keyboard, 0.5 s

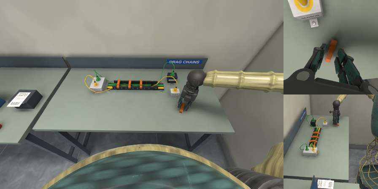R 272 626 443, 0 100 0, 89 0 -46, 36. Base. Head -8 50. Camera 668, 0 76 65, 100 0 0

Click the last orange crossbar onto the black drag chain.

> f6 x36
